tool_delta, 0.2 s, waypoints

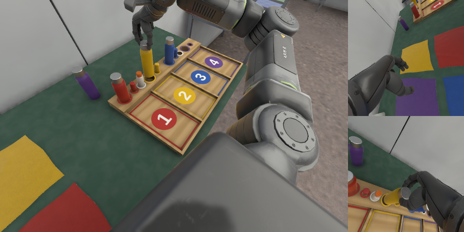R -98 300 520, 0 100 1, -70 -1 71, 31, tips 15 23 124, 24 68 125, 6 70 125, -10 43 56, -22 42 51. L -567 310 -170, 0 100 0, -18 0 -98, 56, tips 14 -11 124, 24 -82 125, 7 -83 125, -10 -41 66, -22 -39 59. Base. Head -43 54. Camera 1314, 5 85 53, 100 -6 0

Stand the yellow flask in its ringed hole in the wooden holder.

R500500510500500500485t502525492i498486496m501486495r500500499l500500500 L500500500500500500501t500500500i500500500m500500500r500501501l500501500
